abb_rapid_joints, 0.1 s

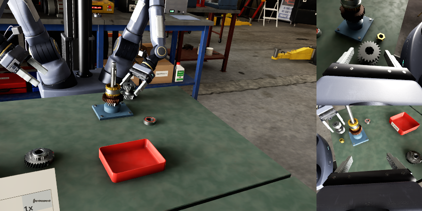R joints 9 11 -19 99 37 73 67, 442 -263 971, 26 72 -64, 94 -34 0, 105. L joints -12 14 -30 137 63 43 38, 340 118 846, 25 -72 -65, -94 -34 0, 93. Torso joints 402. Base. Camera 1486 -346 1362, -79 43 -43, 43 90 10
T_ROB_R: MoveAbsJ [8.9,11.2,-19.2,98.8,37.4,73.2,67.1], vmax, fine, tool0;
T_ROB_R: g_MoveTo 105.0;
T_ROB_L: MoveAbsJ [-11.9,13.7,-29.6,137.3,63.0,42.9,37.6], vmax, fine, tool0;
T_ROB_L: g_MoveTo 93.0;
Set_torso [401.8];
Set_base [0.0,0.0,0.0];

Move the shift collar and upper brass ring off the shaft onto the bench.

T_ROB_L: MoveAbsJ [-17.9,4.7,-29.8,134.6,50.9,43.3,56.4], vmax, fine, tool0;
Set_base [-0.1,-0.1,0.0];
